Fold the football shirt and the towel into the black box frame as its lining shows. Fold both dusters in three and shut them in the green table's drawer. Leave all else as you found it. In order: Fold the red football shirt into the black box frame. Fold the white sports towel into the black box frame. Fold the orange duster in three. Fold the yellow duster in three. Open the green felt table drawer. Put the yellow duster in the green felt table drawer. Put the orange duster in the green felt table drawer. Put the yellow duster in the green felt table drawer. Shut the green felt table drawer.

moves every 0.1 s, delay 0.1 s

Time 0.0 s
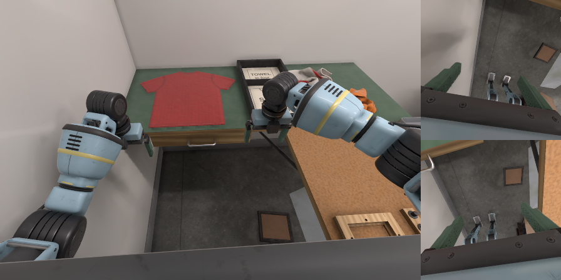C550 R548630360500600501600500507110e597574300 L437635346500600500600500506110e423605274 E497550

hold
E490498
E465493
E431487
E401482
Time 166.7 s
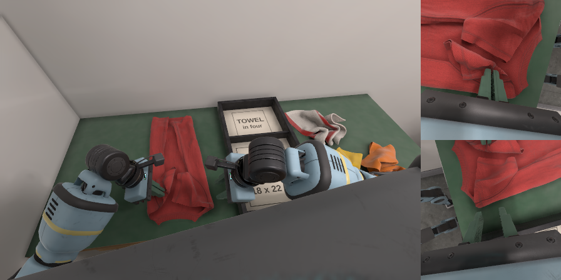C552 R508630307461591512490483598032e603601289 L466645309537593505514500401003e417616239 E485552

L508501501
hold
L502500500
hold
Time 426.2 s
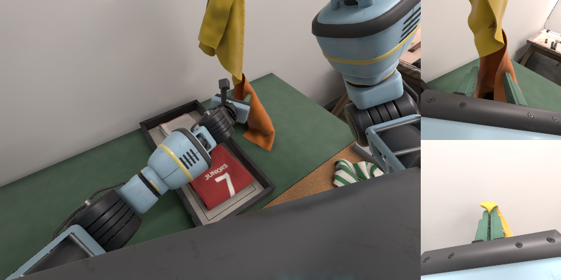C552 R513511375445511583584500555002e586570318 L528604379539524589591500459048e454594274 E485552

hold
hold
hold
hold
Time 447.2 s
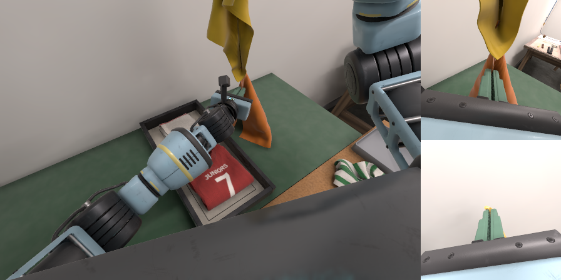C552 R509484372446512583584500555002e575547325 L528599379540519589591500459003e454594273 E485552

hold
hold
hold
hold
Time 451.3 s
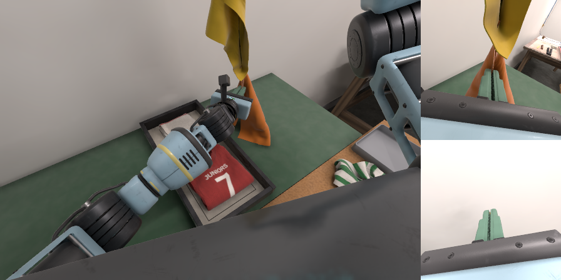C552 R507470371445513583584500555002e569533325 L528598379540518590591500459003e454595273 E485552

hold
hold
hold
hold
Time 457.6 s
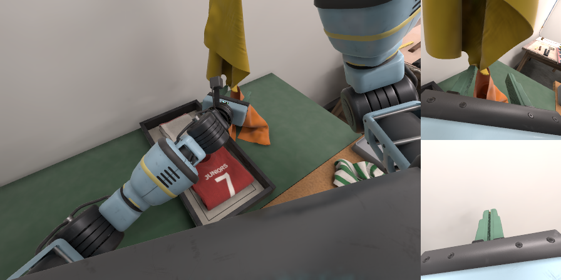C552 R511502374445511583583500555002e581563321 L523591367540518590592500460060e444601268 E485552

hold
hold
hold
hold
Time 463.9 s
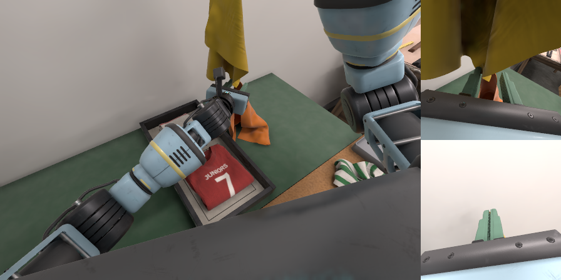C552 R511502374445511583583500555002e581563321 L525593379540518590592500460046e450594274 E485552

hold
L500500499500500500524
hold
hold
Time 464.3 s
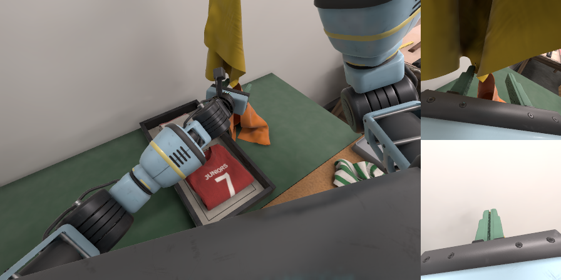C552 R511502374445511583583500555002e581563321 L525593378540518590592500460070e450594274 E485552

hold
L500500502501500500504
L502500506503500499500
L504501509504500498505
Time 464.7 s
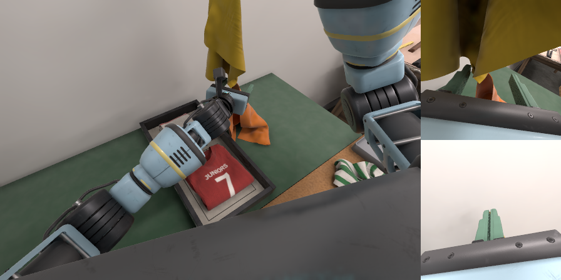C552 R511502374445511583583500555002e581563321 L525593380540516590592500460074e451594274 E485552

L504502510504500498500
L503501508504500498500e506496502
L502500504e497492507
Le490489509
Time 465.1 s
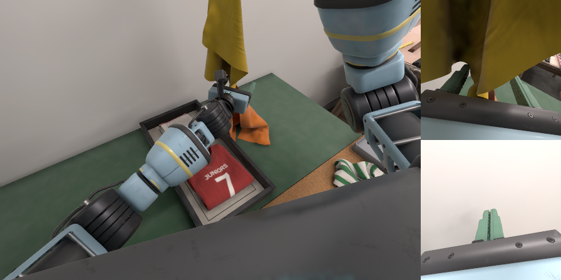C552 R511502374445511583583500555002e581563321 L527593383540510591591500460079e454592275 E485552

Le488488510
Le489487510
L500500500e490486510
L501499502501500500505e495488508
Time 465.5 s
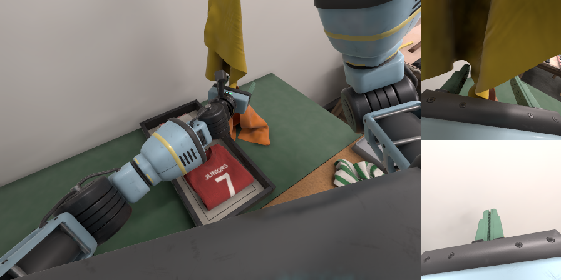C552 R511502374445510583583500555002e581563321 L527594383540510591592500460079e449587279 E485552

L502500506503500499500
L503502507503500499500
hold
hold
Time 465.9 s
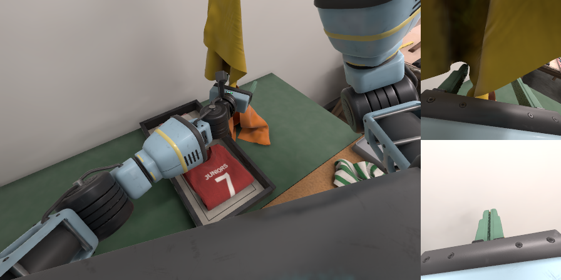C552 R511502374445511583583500555002e581563321 L527594385540507591592500460084e452586279 E485552

hold
hold
hold
hold
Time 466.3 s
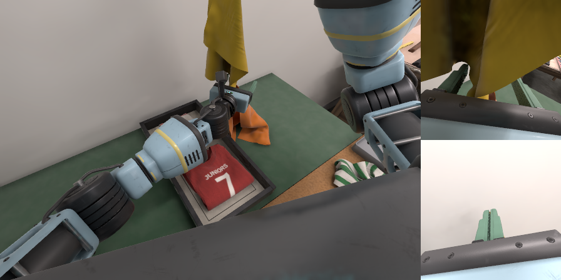C552 R511502374445511583583500555002e581563321 L527594385540507591592500460084e452586279 E485552

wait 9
L499500500500500500482
L497500499500500500464
L496500499
L497500499500500500461
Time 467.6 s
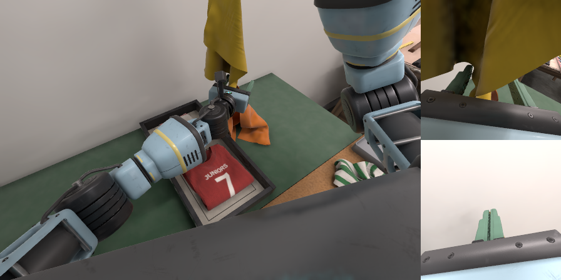C552 R511502374445511583583500555002e581563321 L526594385540507591592500460055e450587279 E485552

L497500500
L498500500
hold
hold
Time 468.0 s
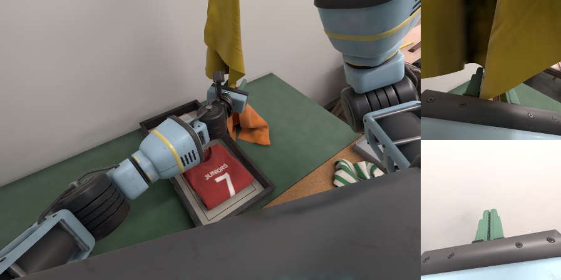C552 R511502374445511583583500555002e581563321 L526594385540507591592500460030e449587279 E485552

L500500500500500500490
hold
L499500500500500500490
hold
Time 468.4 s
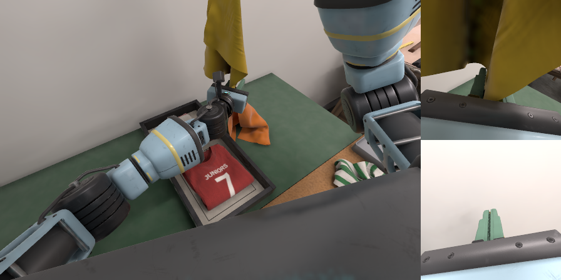C552 R511502374445511583583500555002e581563321 L525594385540507591592500460011e449587279 E485552

hold
L501499500500500500494
L501499500500500500494
hold
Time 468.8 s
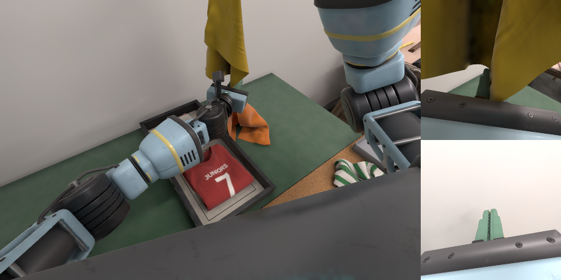C552 R511502374445511583583500555002e581563321 L526594385540507591592500460007e449587279 E485552

hold
hold
hold
hold
hold
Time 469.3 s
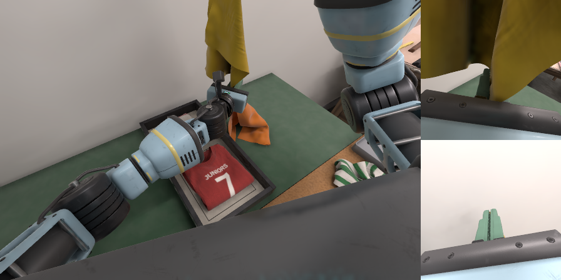C552 R511502374445511583583500555002e581563321 L526594385540507591592500460007e449587279 E485552

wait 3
R500498500
R499496499
R499494499
R499494499
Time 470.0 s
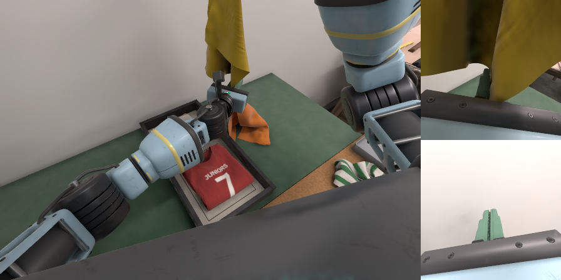C552 R511501374445511583583500555002e581561322 L526594385540507591592500460007e449587279 E485552

R499495500
R499495500
R499494499
R499494499
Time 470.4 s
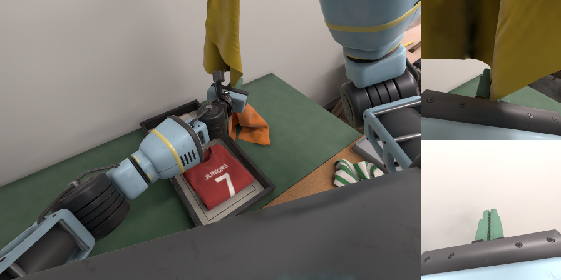C552 R511499373445511583583500555002e580559322 L526594385540507591592500460007e449587279 E485552

R499494499
R499494499
R499494499
R499494500
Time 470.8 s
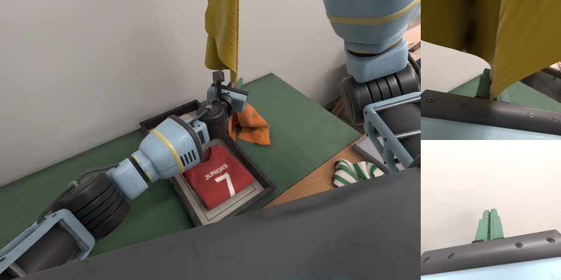C552 R510496373445511583583500555002e579558323 L526593385540507591592500460007e449587279 E485552

R499494500
R499494499
R499494499
R499494499
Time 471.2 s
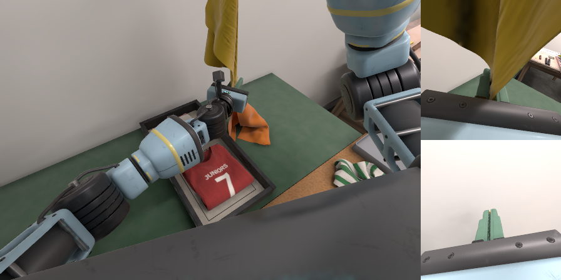C552 R510494373445511583583500555002e578555323 L526593385540507591592500460007e449587279 E485552

R499494499
R499493499
R499493500
R499493500
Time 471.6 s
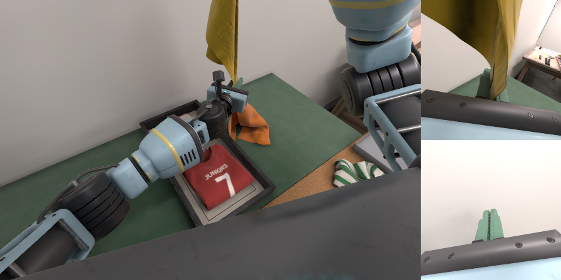C552 R509491373445511583583500555002e577553324 L526593385540507591592501460004e449587279 E485552

R499493499
R499493499
R499493499
R499493499
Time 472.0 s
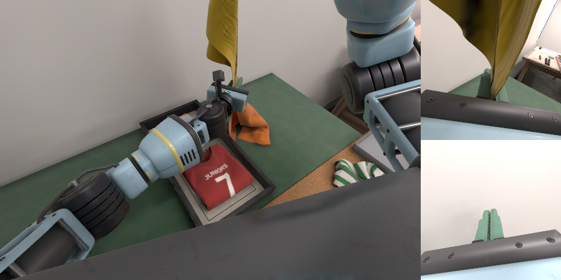C552 R509489372445511583583500555002e576551324 L526593385540507591592500460004e449587279 E485552

R499493499
R499493499
R499492499
R499492499
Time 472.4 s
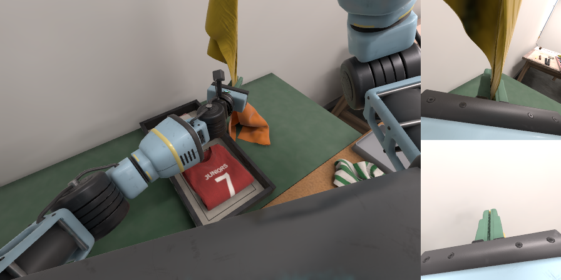C552 R508487372445511583583500555002e575549325 L526593385540507591592500460004e449586279 E485552

R499492499 L499504500
R500491499
R499491499
R499491499 L499505500500500500500
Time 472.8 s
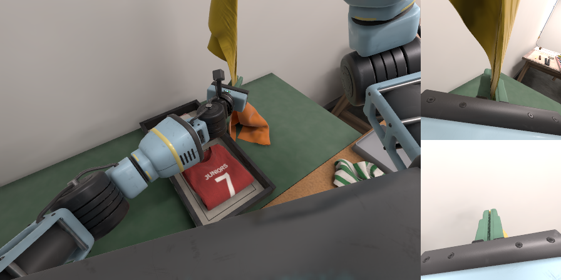C552 R508485372445512583583500555002e574547325 L526592385540507591592500460004e449586279 E485552

R499492499
R499491498
R499491499
R499492499
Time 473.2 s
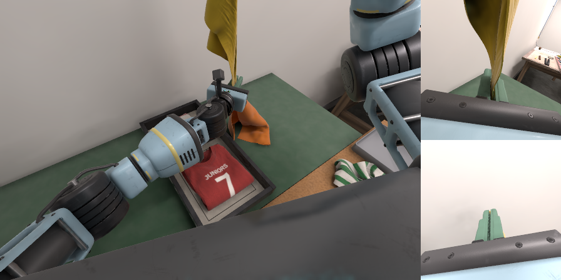C552 R508482372445511583583500555002e573545325 L526592385540507591591501460004e449586279 E485552

R499493499 L500505499500500500495
R499491499
R499491499
R499492499 L499504500
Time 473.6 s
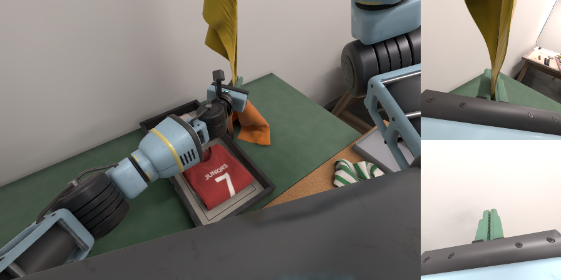C552 R507479371445511583583500555002e572542325 L526593384540507591591501459004e449586279 E485552

R499492499
R499492499
R499492499
R499492499
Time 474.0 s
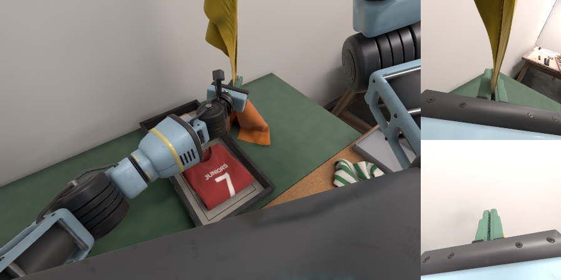C552 R507477371445512583583500555002e571540325 L526592385541506591591501459003e449586279 E485552

R498491499
R500499500500500500500 L500500500500500500500
R501501500501500501500
hold
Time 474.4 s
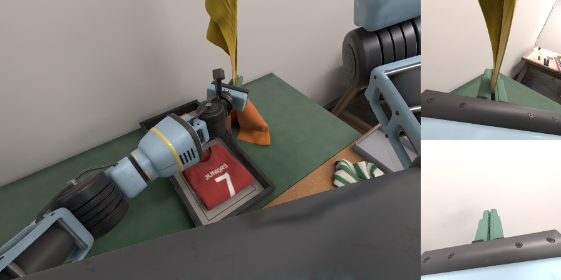C552 R507476371445513583584500555002e571540325 L526591384541506591591500459003e449586280 E485552

R500498500
hold
hold
hold
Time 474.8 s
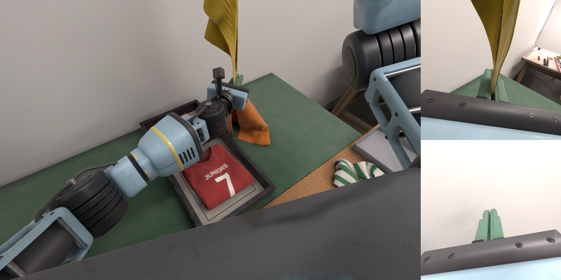C552 R507476371445512583584500555002e571540325 L526591384541506591591500459003e449586280 E485552

hold
hold
hold
hold
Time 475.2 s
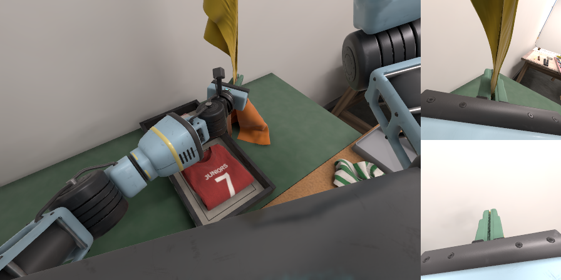C552 R507476371445512583584500555002e571540325 L526591384541506591591500459003e449586280 E485552

hold
hold
hold
hold
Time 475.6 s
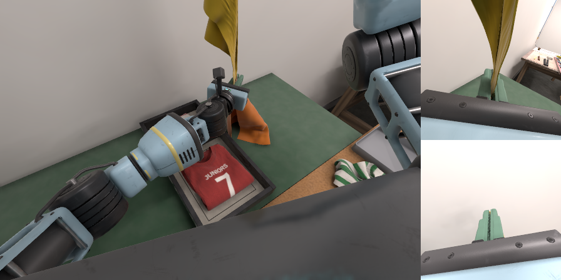C552 R507476371445512583584500555002e571540325 L526591384541506591591500459003e449586280 E485552

hold
hold
hold
hold
R499496499
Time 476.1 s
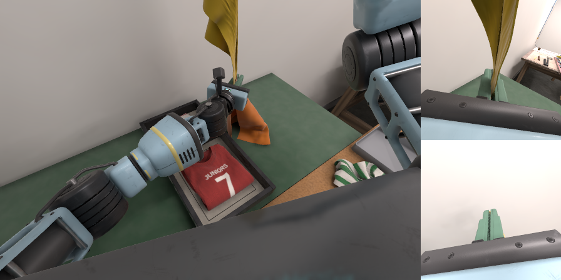C552 R507476371445512583584500555002e571540325 L526591384541506591591500459003e449586280 E485552

R499494499
R499492499
R499491499
R499491499
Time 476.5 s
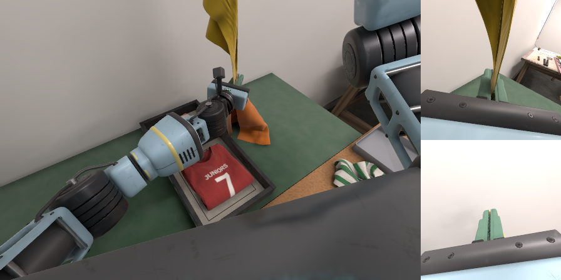C552 R507474371445512583584500555002e570538325 L526590384541506591591500459003e449586280 E485552

R499491499
R498490498
R498490498
R500498500500500500500 L500500500500500500500
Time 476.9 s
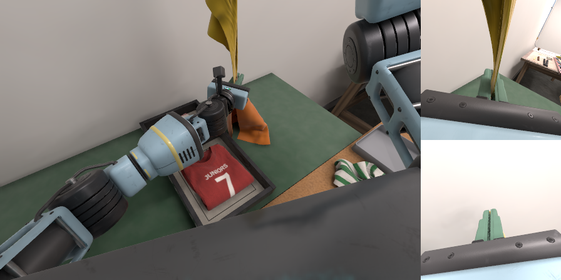C552 R506472371446513583584500555002e569536325 L526590385541506591591500459003e449585280 E485552

R501500500501500501500
hold
hold
hold
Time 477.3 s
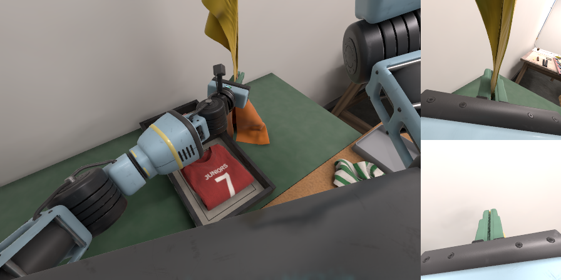C552 R506473371446513583584500555002e569536325 L526589384541506591591500459003e448585280 E485552

hold
hold
hold
hold
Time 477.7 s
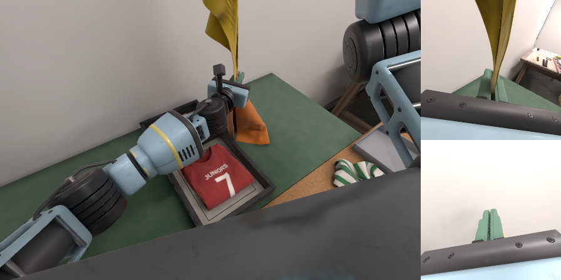C552 R506473371446513583584500555002e569536325 L526589385541506591591500459003e448585280 E485552

hold
hold
hold
hold
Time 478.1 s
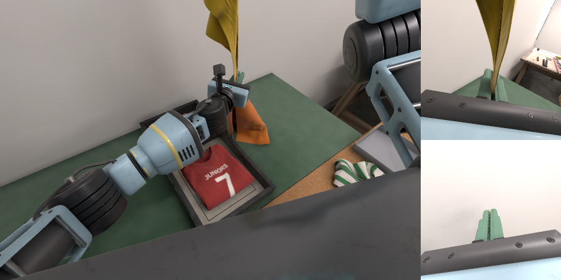C552 R506473371446513583584500555002e569536325 L526589385541506591591500459003e448585280 E485552

hold
hold
hold
hold
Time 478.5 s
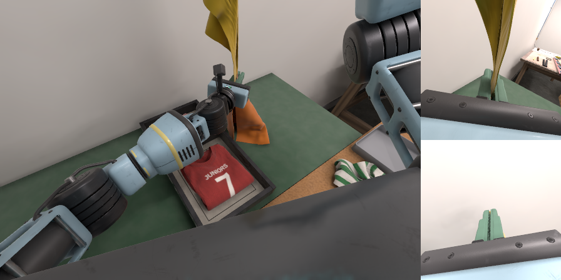C552 R506473371446513583584500555002e569536325 L526589385541506591591500459003e448585280 E485552

hold
hold
hold
hold
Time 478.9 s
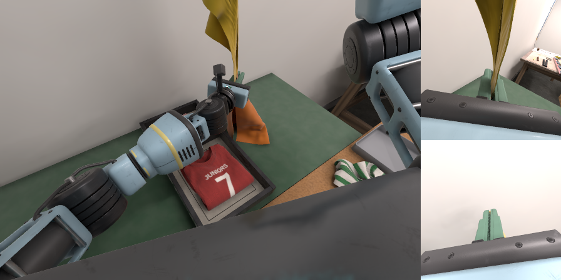C552 R506473371446513583584500555002e569536325 L526589385541506591591500459003e448585280 E485552

hold
hold
hold
hold
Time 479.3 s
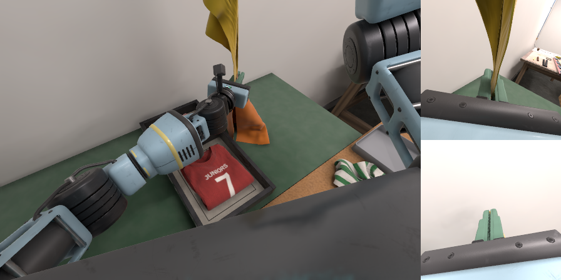C552 R506473371446513583584500555002e569536325 L526589385541506591591500459003e448585280 E485552

hold
hold
hold
hold
